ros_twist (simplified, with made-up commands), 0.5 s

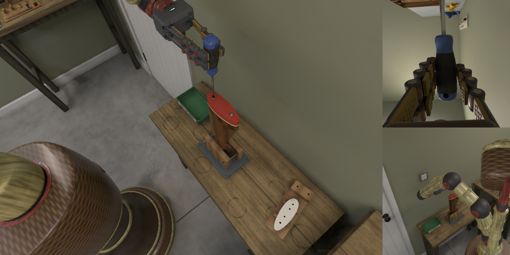R 566 -281 488, -29 -95 -8, 96 -30 1, 31. Base. Camera 267 -522 813, 32 40 -86, 62 -78 -13

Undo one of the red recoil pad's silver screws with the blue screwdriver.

twist: {linear: {x: 0.001, y: -0.001, z: -0.004}, angular: {x: 0.03, y: -0.01, z: 0.00}}
gripper: {position: 0.000}
cmd_vel: {linear: {x: 0.000, y: 0.000}, angular: {z: 0.000}}
